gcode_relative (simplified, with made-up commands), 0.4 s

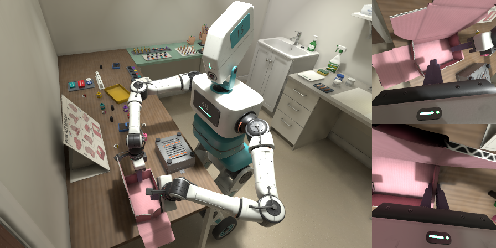R 487 -35 27, 0 0 -100, -12 -99 0, 12. L 486 146 101, 15 -54 -83, -25 -83 49, 0. Base. Camera 675 640 953, -43 -64 -64, -85 52 5

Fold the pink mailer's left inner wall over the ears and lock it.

T1 G91 G1 X-1.1 Y-6.8 Z-0.5 A0.0 B0.0 C0.0 S0.0
T2 G91 G1 X10.5 Y29.5 Z-2.9 A12.1 B4.0 C3.2 S0.0
